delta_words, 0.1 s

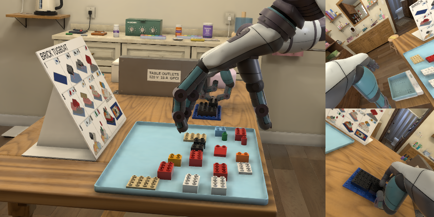R 192 397 1859, 1 100 -1, -99 1 15, 7, tips 25 38 133, 26 76 136, 9 55 83. L 112 224 895, 0 100 0, 100 0 7, 119, tips 22 14 152, 30 -130 154, 6 -130 154. Base. Camera 438, 1 23 97, 100 -4 0

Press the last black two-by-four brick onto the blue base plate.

R left 3 down 9 near 1 tipaway 0 close 7t501503499i500497499m500500500 B500500500
